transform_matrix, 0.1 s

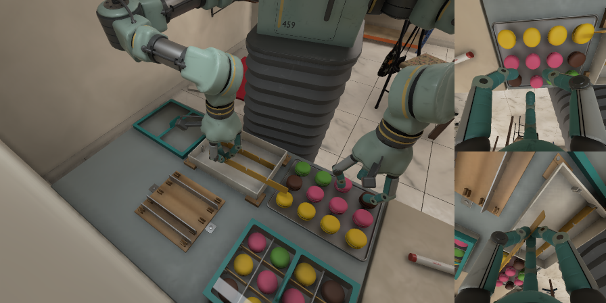R 452 -97 90, 0 0 -100, -100 9 0, 0, tips 0 -8 146, 6 5 146, -6 5 146. L 436 223 119, 0 0 -100, 25 -97 0, 47, tips 0 32 147, 27 -16 147, -28 -16 147. Base. Camera 801 77 553, -60 -28 -75, -40 92 -2
right matrix: -0.088 -0.996 0.004 0.452 -0.996 0.088 0.004 -0.097 -0.005 -0.004 -1.000 0.090; gripper: 0.000; thumb: 0.000 -0.008 0.146; index: 0.006 0.005 0.146; middle: -0.006 0.005 0.146
left matrix: 0.967 0.255 0.000 0.436 0.255 -0.967 -0.003 0.223 -0.001 0.003 -1.000 0.119; gripper: 0.047; thumb: 0.000 0.032 0.147; index: 0.027 -0.016 0.147; middle: -0.028 -0.016 0.147
base: 0.000 0.000 0.000

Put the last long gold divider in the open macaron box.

right matrix: -0.044 -0.999 0.003 0.419 -0.999 0.044 0.004 -0.143 -0.004 -0.003 -1.000 0.089; thumb: 0.000 0.006 0.139; index: -0.007 -0.005 0.137; middle: 0.009 -0.005 0.136
left matrix: 0.967 0.256 0.001 0.436 0.256 -0.967 -0.003 0.223 0.000 0.003 -1.000 0.119; index: 0.028 -0.016 0.147
